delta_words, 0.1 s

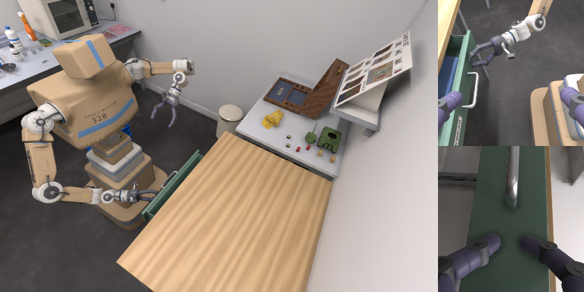R -215 1067 564, 99 3 10, 3 -100 0, 19, tips 0 -19 146, 0 17 146. L -220 806 854, -37 65 -67, -86 3 51, 100, tips 0 59 146, 0 -58 147. Base. Camera 1795, 8 75 66, 99 -10 0

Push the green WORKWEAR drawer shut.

R right 24 up 1 near 17 cw 3 open 2t500500500i500502501 L right 0 close 1t500500500i500500500 B500500500
